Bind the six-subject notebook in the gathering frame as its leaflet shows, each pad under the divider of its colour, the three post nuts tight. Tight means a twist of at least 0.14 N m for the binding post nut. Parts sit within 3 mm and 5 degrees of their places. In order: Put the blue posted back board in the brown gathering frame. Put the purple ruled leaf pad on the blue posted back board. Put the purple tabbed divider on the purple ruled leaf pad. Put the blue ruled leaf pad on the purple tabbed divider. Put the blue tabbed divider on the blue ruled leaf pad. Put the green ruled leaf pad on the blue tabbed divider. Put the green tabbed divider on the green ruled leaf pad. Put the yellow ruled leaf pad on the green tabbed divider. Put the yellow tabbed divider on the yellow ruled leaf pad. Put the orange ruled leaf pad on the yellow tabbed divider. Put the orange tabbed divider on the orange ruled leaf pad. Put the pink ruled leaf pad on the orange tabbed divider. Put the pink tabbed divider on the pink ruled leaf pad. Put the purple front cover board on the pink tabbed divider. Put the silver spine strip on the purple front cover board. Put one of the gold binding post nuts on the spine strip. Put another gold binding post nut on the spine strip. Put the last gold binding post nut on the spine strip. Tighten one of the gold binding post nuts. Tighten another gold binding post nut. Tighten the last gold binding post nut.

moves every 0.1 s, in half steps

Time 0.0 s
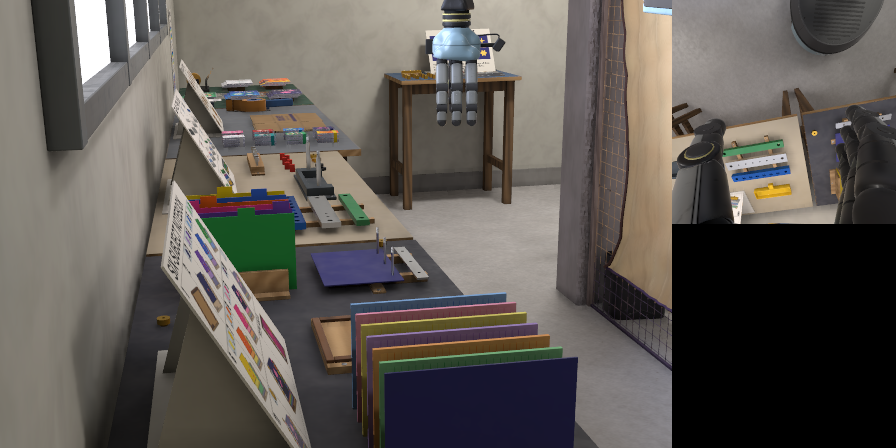C515 R560562727500600500490500400152t500408676i530590678m500590678r470590678e597386705

hold
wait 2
R500498500e505502496
Re509502494
Re512504493
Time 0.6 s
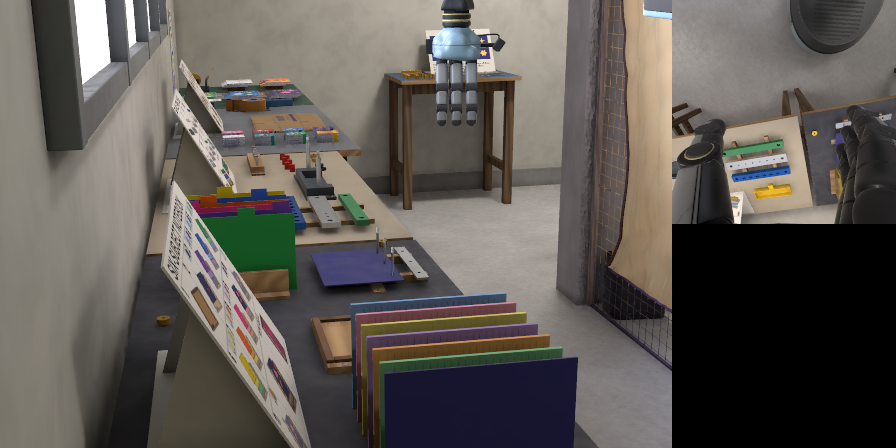C515 R560562727500600500490500400152t500408676i530590678m500590678r470590678e597387704

Re513504495
Re514506493
Re516508491
Re519510489
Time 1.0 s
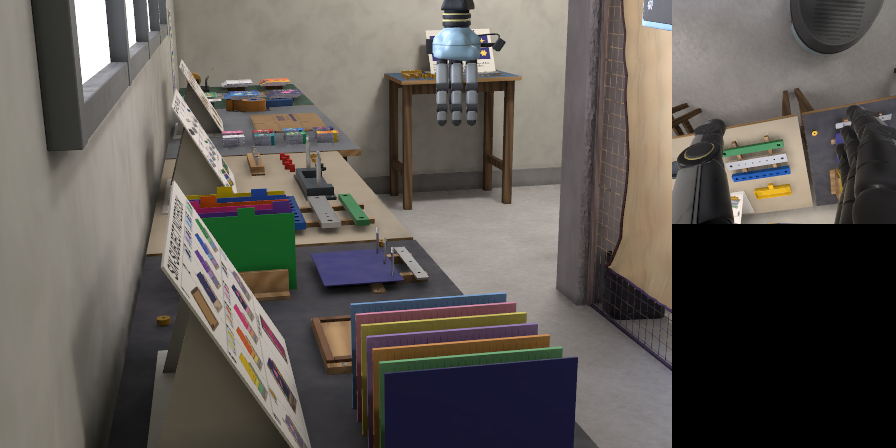C515 R560562727500600500490500400152t500408676i530590678m500590678r470590678e600388702

Re521510487
Re522512486
Re525512485
Re525516485
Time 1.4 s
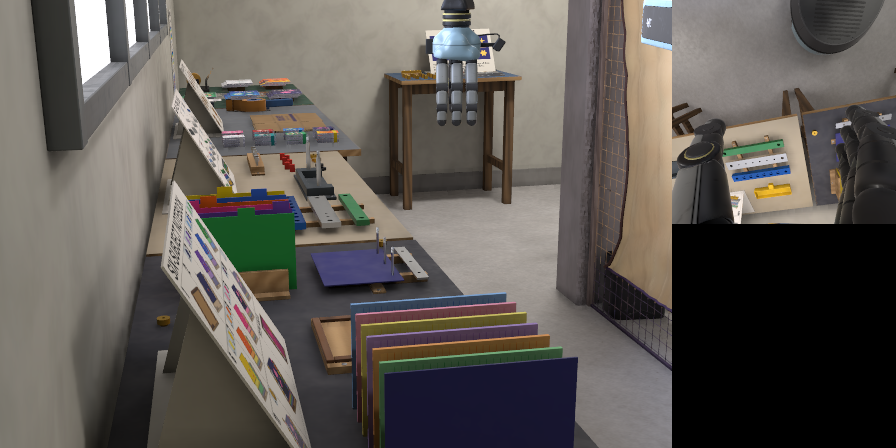C515 R560562727500600500490500400152t500408676i530590678m500590678r470590678e605390700

R500498500e526516484
Re526516484
Re526518484
Re526518484
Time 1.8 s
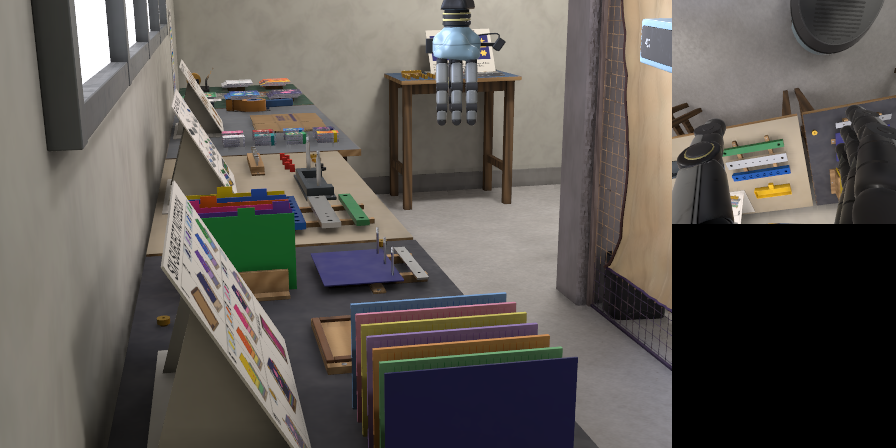C515 R560562727500600500490500400152t500408676i530590678m500590678r470590678e610393696

Re524520482
Re524520482
Re524520482
Re524522482
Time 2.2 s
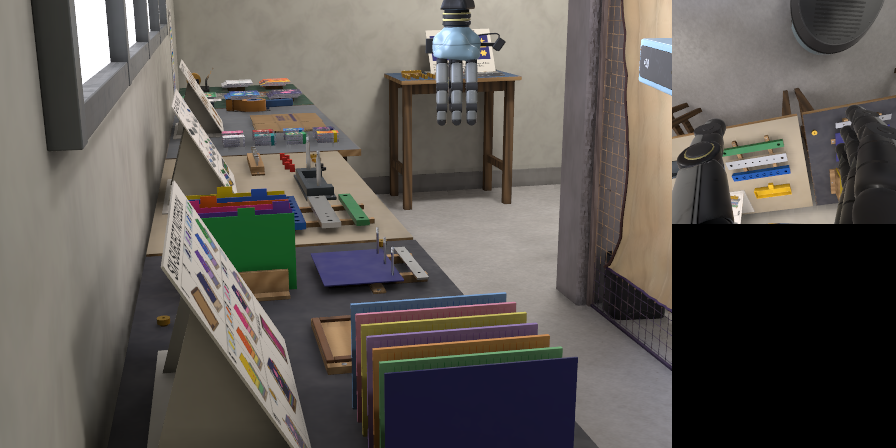C515 R560562727500600500490500400152t500408676i530590678m500590678r470590678e615397692

Re522522481
Re522524481
Re522524481
Re522526481
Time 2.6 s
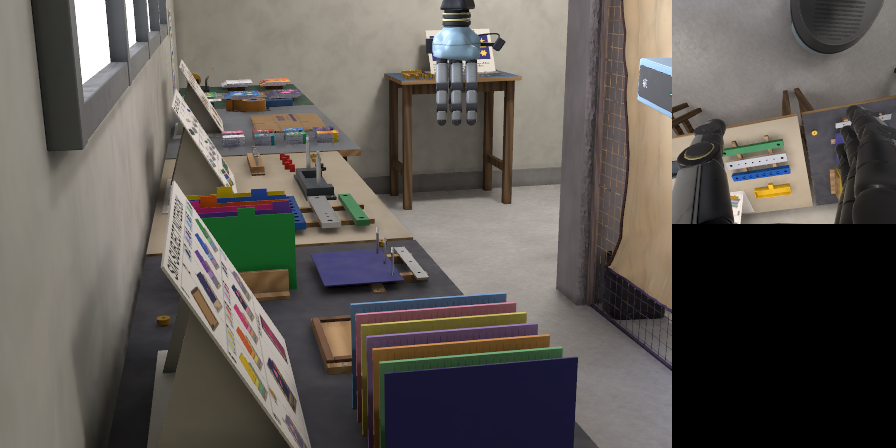C515 R560562727500600500490500400152t500408676i530590678m500590678r470590678e620402688

Re521526480
Re521526480
Re519526479
R500502500e518526481
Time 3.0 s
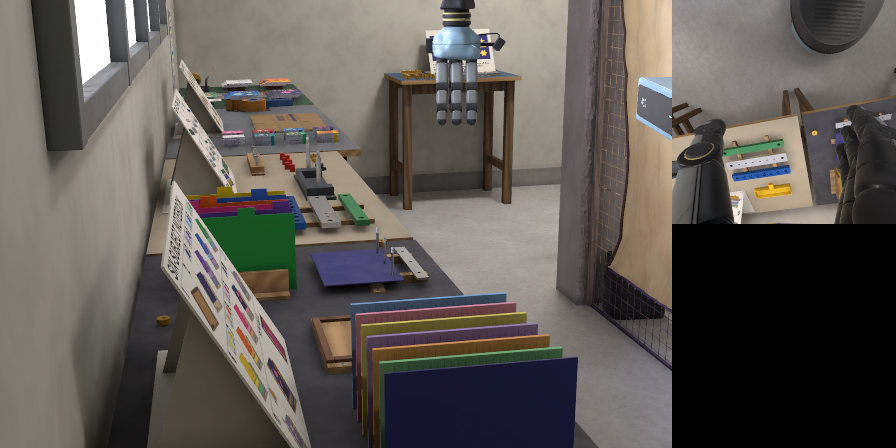C515 R560562727500600500490500400152t500408676i530590678m500590678r470590678e624407684

Re515522486
Re511518488
Re508514491
Re507514493
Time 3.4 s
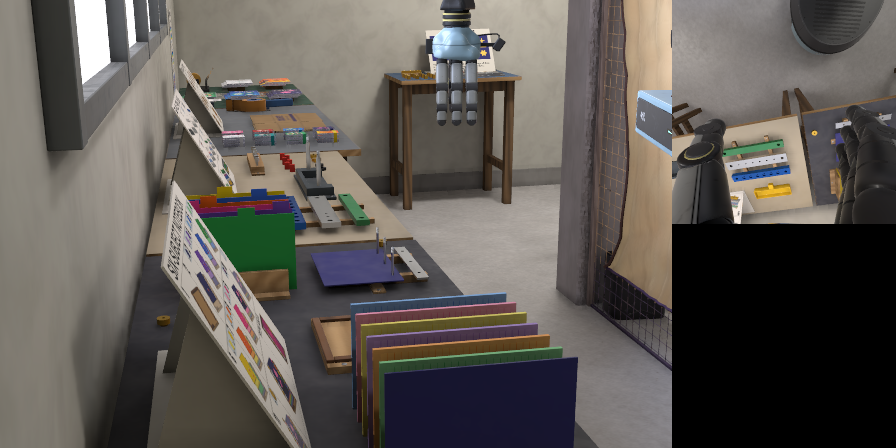C515 R560562727500600500490500400152t500408676i530590678m500590678r470590678e627411681

hold
R500502500e502508497
hold
hold
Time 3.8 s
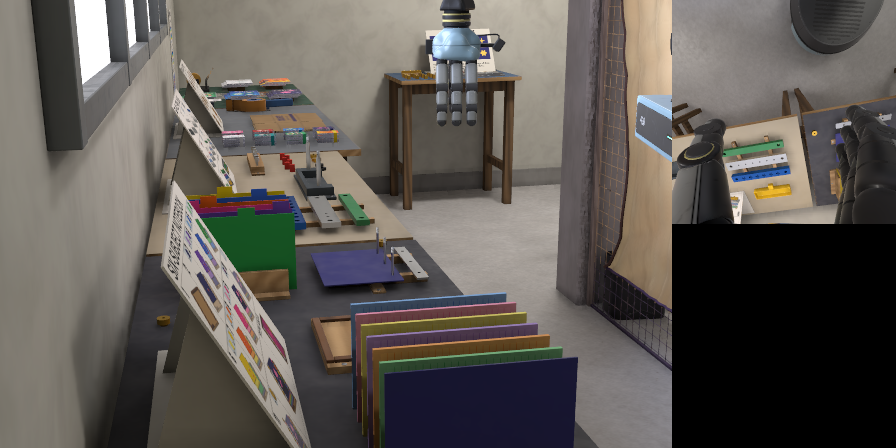C515 R560562727500600500490500400152t500408676i530590678m500590678r470590678e628412680

hold
hold
R484506474500482500500t500501500i500499500m500499500r500499500
R468512444500462500500t500504500i500495500m500495500r500495500
R451522416500444500500t500508500i500492500m500492500r500492500
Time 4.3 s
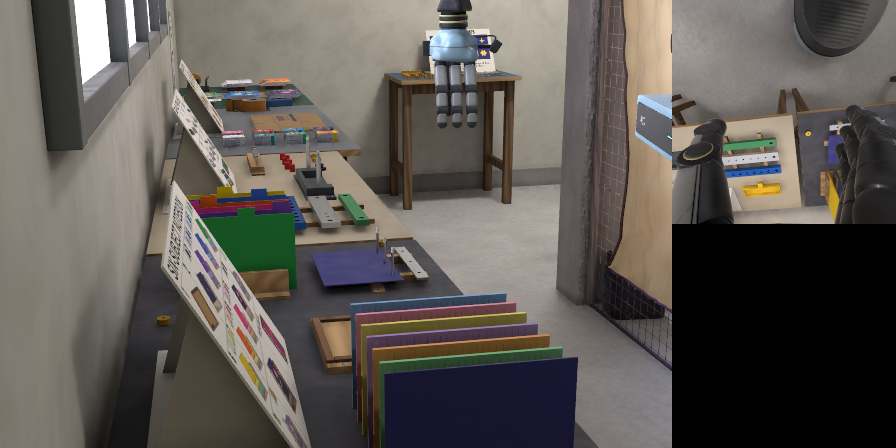C515 R557564722500600500503500400152t500409676i530588678m500588678r470588678e626412680

R442528403500434500500t500510500i500491500m500491500r500491500
R437534397500428500500t500510499i500490499m500490499r500490499
R435538393499428502500t500509499i500490499m500490499r500490499
R437542390499428502500t500507500i500490500m500490500r500490500
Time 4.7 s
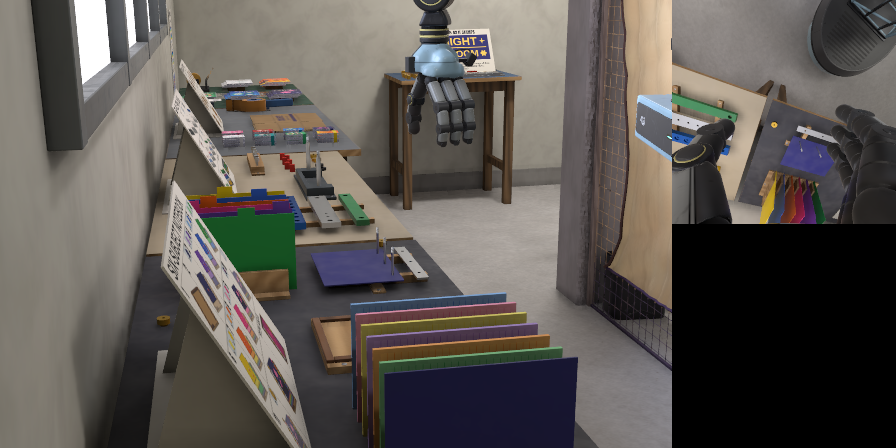C515 R546569704500600501544500410133t500420676i530576678m500576678r470576678e619415680

R439542391499430502500t500506500i500490500m500490500r500490500
R440544392500430500500t500507500i500489500m500489500r500489500
R442548393500430500500t500507500i500489500m500489500r500489500
R445550395499430502500t500508499i500489500m500489500r500489500
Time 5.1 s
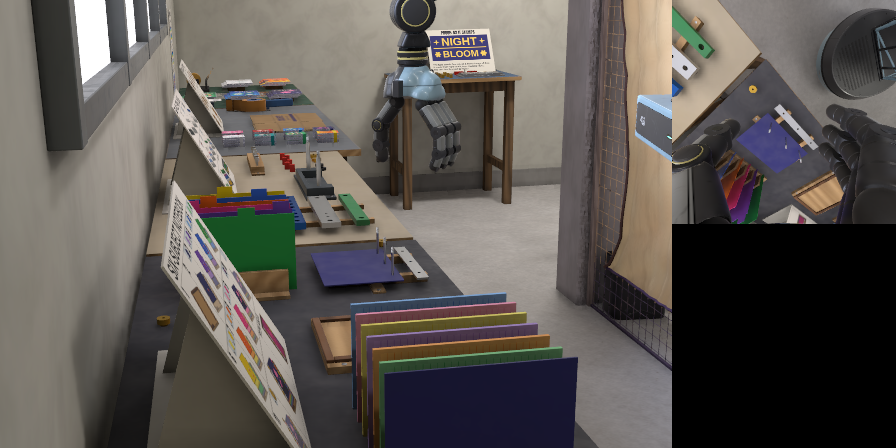C515 R533578682501600501582500443112t500428676i530564678m500564678r470564678e606422680

R447552396499432502500t500508499i500489500m500489500r500489500
R453552405499438502500t500509500i500488500m500488500r500488500
R458552416499442502500t500510500i500488500m500488500r500488500
R469548435499450502500t500510500i500488500m500488500r500488500
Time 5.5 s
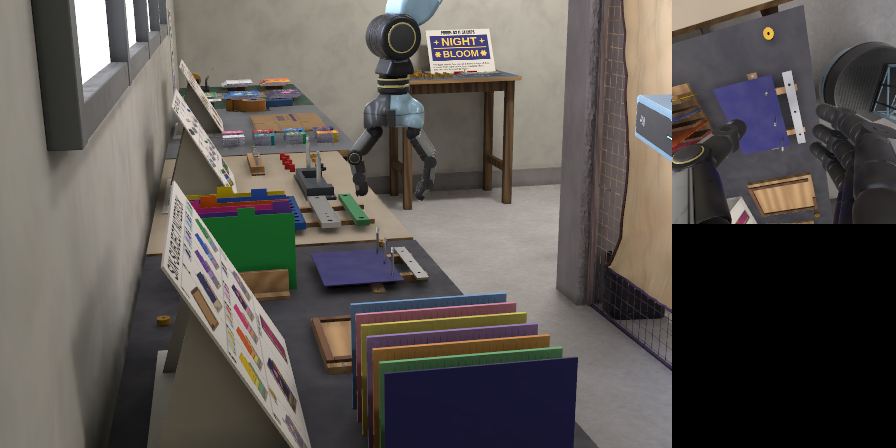C515 R522590659500600500600500492087t500438676i530548678m500548678r470548678e591431680

R478544454499460502500t500511500i500488500m500488500r500488500
R486538471499472502500t500510500i500488500m500488500r500488500
R491530484499484502500t500510500i500488500m500488500r500488500
R499516494500492500500t500511500i500488500m500488500r500488500
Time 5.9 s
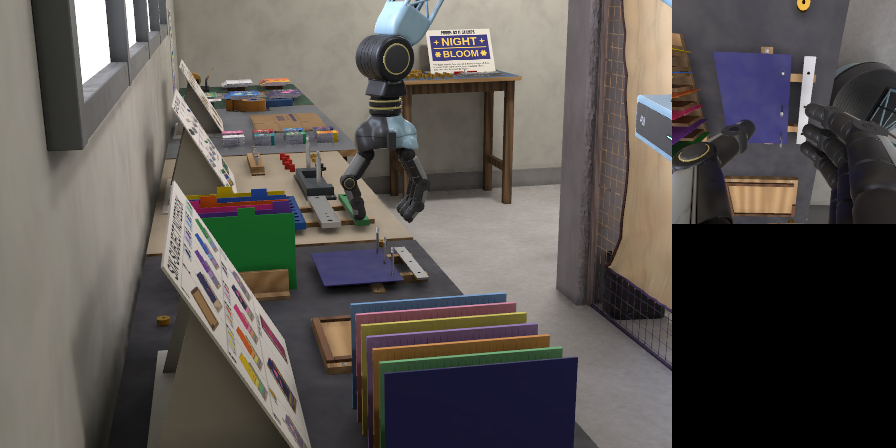C515 R518598652500600500599500515061t500450676i530534678m500534678r470534678e583438681

R501506498t500512500i500489500m500489500r500489500
Rt500512500i500495500m500495500r500495500
Rt500512500i500495500m500495500r500495500
Rt500512500
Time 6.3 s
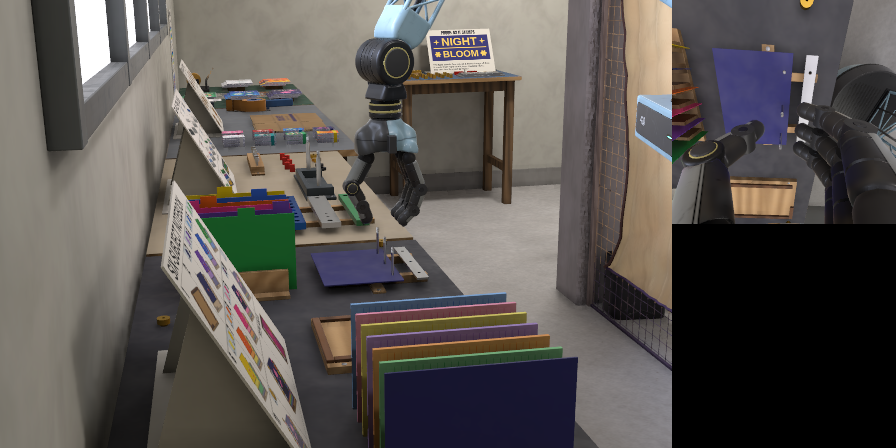C515 R518599652500600500599500516038t500463676i530525678m500525678r470525678e583439680

Rt500512500
Rt500503499i500498499m500498499r500498499
R499504502t500501500i500499500m500499500r500499500
R498518503t500502500
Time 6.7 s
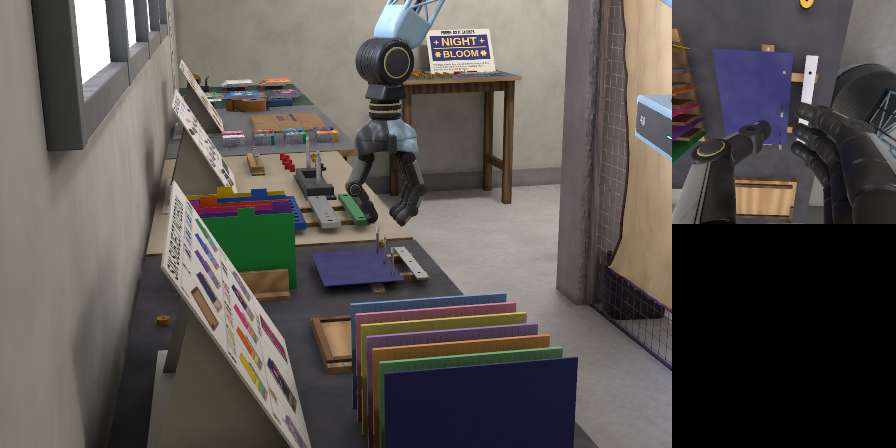C515 R518599652500600500599500516027t500471676i530522678m500522678r470522678e583439680

R496534502t500505500
R494546501
R496546499t500506498i500496499m500496499r500496499
R499542502t500501500i500501500m500501500r500501500
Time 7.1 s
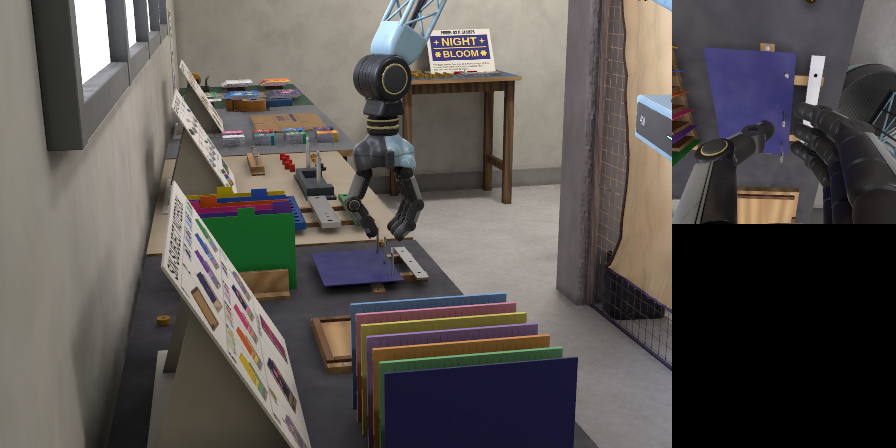C515 R517608652501600500599499516022t500476675i530521678m500521678r470521678e577444681

R499534502t500501500i500501500m500501500r500501500
R499528502
R500520500
R501510498
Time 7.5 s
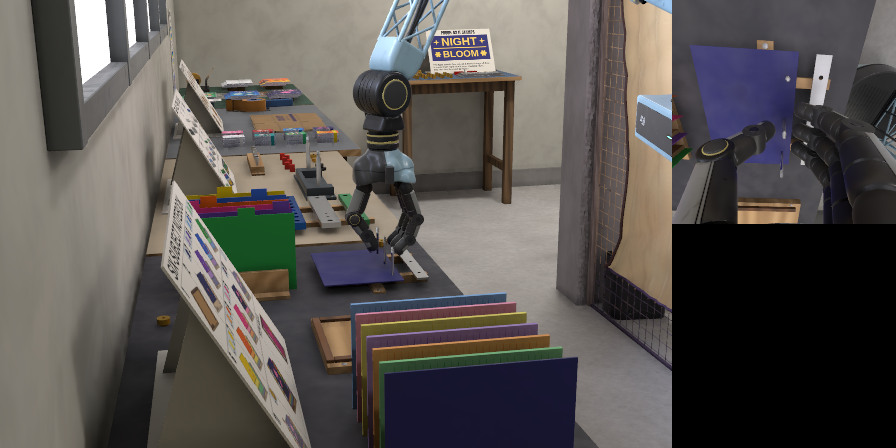C515 R517613653500600500599500516022t500476675i530522678m500522678r470522678e574448680

hold
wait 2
Rt500501500i500498500m500498500r500498500
Rt500504500i500495500m500495500r500495500
hold
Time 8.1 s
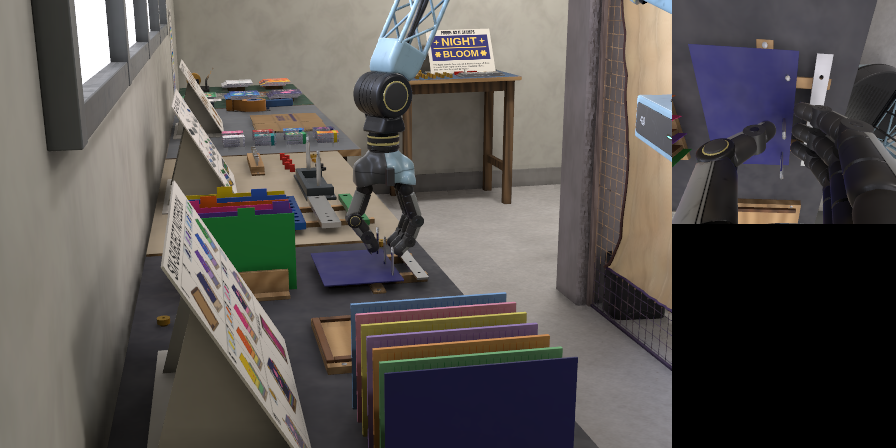C515 R517614652500600500599500516019t500477675i530520678m500520678r470520678e574448680

Rt500504500i500495500m500495500r500495500
Rt500504500i500495500m500495500r500495500
Ri500495500m500495500r500495500
Rt500504500i500495500m500495500r500495500
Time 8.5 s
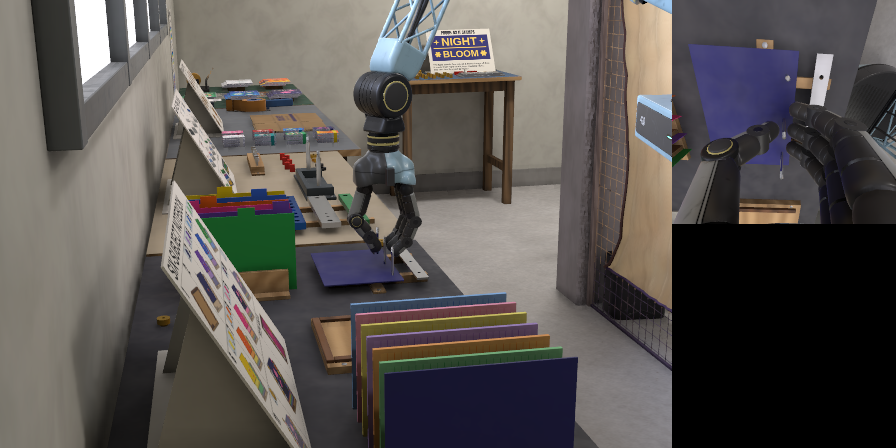C515 R517614653500600500599500516009t500482675i530514678m500514678r470514678e574448680

Rt500504500i500495500m500495500r500495500
Ri500495500m500495500r500495500
Rt500504501i500495500m500501500r500495500
Rt500501500i500500499m500499499r500500499
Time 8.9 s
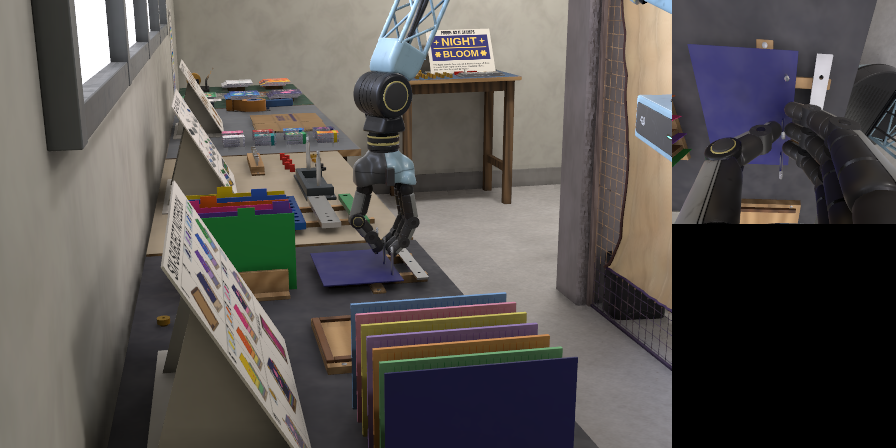C515 R517614653500600500599500516002t500485676i530508678m500511679r470508678e574448680

Rt500504498i500499499m500496498r500499499
R500500500500502500500t500507496i500498498m500493497r500498498
Rt500509495i500496498m500492497r500496498
R501494498t500509496
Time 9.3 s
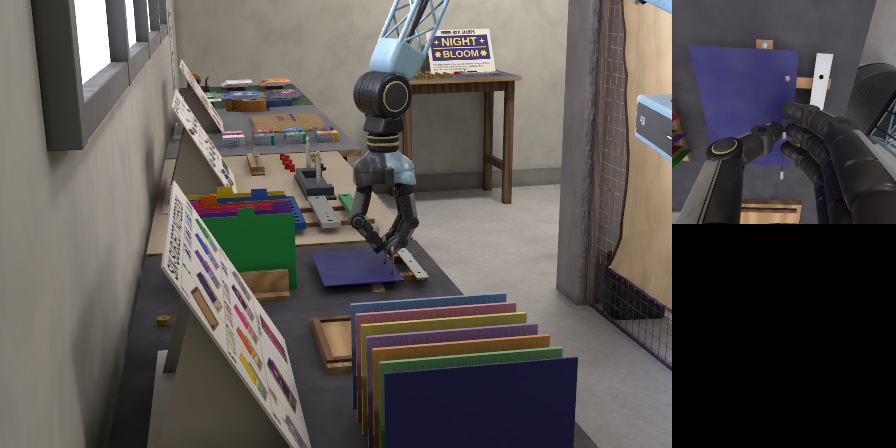C515 R517614652500600500599500515001t500487675i530506676m500511678r470506676e574448680

R500478493t500508497m500492497
R500464478500502500500
R503464446500510500500i500499500m500491497r500499500
R505476414500522500500
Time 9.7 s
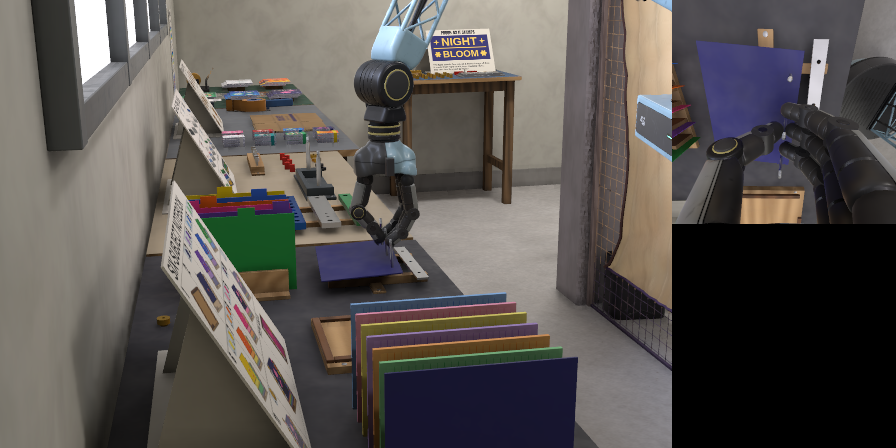C515 R518608645500600500599500510001t500488675i530504675m500512678r470504675e576444677

R505484392500538500500e485476405
R505490385500550500500
R502490383500556500500
R502492383500556500500
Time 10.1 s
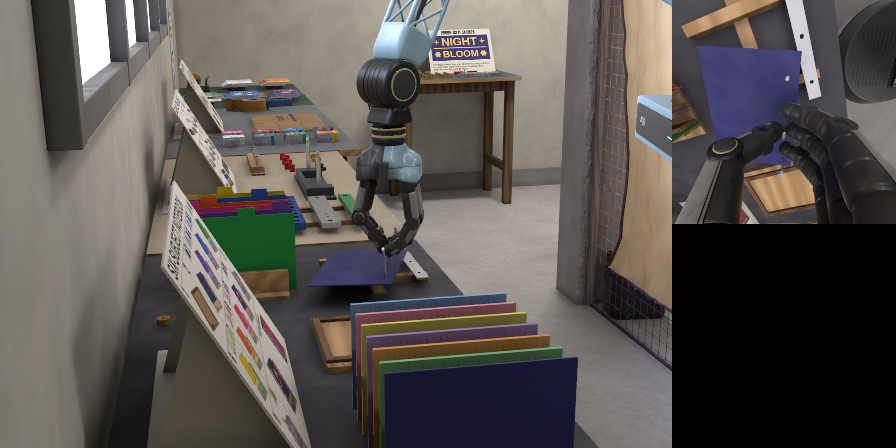C515 R518606622500600500597500475001t500488675i530504676m500512678r470504676e572440657

R500494382500554500500
R503496381500554500500
R500496382500554500500
R500496382500554500500
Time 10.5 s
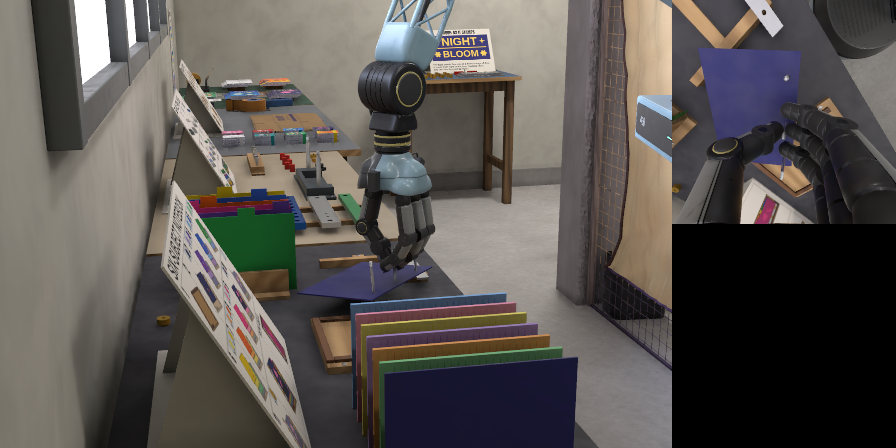C515 R518605597500600500580500440001t500488675i530504675m500512678r470504676e570439636

R499498384500554500500
R499500384500554500500
R499500384499554502500
R500500386499552502500
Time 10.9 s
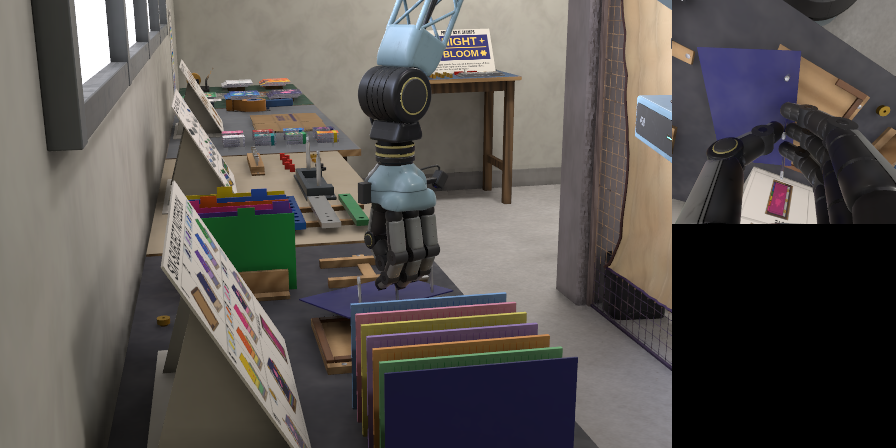C515 R518605573500600499551500414001t500488675i530504675m500512678r470504676e571441616

R500504396500548500500
R497506411500544500500e509516419
R498508431499538502500
R499510448499530502500
